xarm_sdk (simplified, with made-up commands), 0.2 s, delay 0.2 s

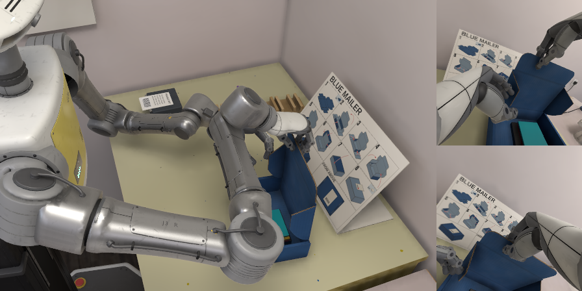R 663 43 275, 24 1 -97, 97 1 24, 0, tips 17 44 134, 24 56 135, 6 57 135, -11 59 131. L 591 108 176, 27 -82 -51, -96 -23 -13, 31, tips 15 -27 134, 25 -74 136, 7 -74 135, -11 -74 131. Base. Camera 328 -710 1074, 12 70 -71, 99 -16 1
right.set_servo_cartesian([663.3, 42.7, 274.7, 166.0, -0.4, 90.7])
right.set_gripper_position(0)
right.move_thumb(17.4, 43.7, 133.8)
right.move_index(24.0, 56.1, 135.4)
right.move_middle(6.2, 57.2, 135.1)
right.move_ring(-11.0, 58.5, 130.6)
left.set_servo_cartesian([591.0, 108.3, 176.2, -166.0, -58.3, -88.3])
left.set_gripper_position(254)
left.move_thumb(14.7, -27.2, 134.4)
left.move_index(25.2, -74.2, 135.7)
left.move_middle(6.6, -74.4, 135.2)
left.move_ring(-11.3, -74.3, 130.9)
base.move(0.0, 0.0, 0.0)

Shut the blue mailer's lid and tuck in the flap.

right.set_servo_cartesian([663.7, 43.0, 269.3, 166.3, -0.3, 90.5])
right.move_thumb(15.4, 76.7, 116.8)
right.move_index(21.0, 37.1, 125.5)
right.move_middle(5.7, 47.4, 130.3)
right.move_ring(-10.5, 52.6, 127.8)
left.set_servo_cartesian([587.9, 146.4, 178.7, -176.0, -58.1, -88.1])
left.set_gripper_position(246)
left.move_thumb(14.9, -27.3, 134.4)
left.move_index(25.2, -73.3, 135.8)
left.move_middle(6.6, -74.5, 135.5)
left.move_ring(-11.3, -73.7, 130.9)
base.move(-0.1, 0.0, 0.0)
